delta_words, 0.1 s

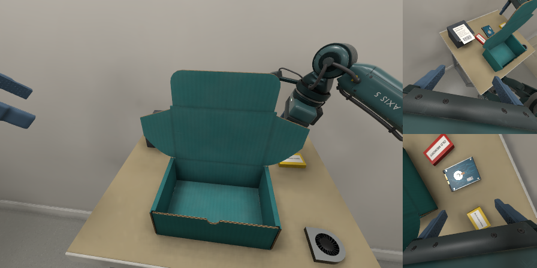R 198 297 397, -27 96 11, 38 0 92, 110. L -280 133 267, 51 77 39, 61 0 -79, 110. Base. Camera 377, 0 58 81, 100 0 0

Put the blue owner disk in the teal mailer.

R left 51 down 6 away 17 tipaway 1 ccw 9 tipleft 1 L right 0 tipaway 0 B500500500
